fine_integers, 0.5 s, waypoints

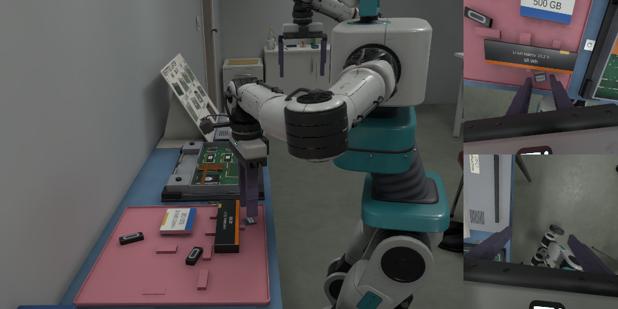R 299 -379 219, 0 0 -100, -96 -29 0, 128. L 290 304 44, 0 -1 -100, 56 -83 1, 40. Base. Camera 19 1152 503, 32 -88 -35, -94 -32 -4
29896,-37865,21885,-25208,18745,25,12800,28952,30438,4406,29984,9131,7,4000,0,0,0

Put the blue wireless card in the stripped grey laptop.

29895,-37863,21885,-25207,18745,26,12800,28928,30515,1808,30062,9159,-20,4000,-1,0,0
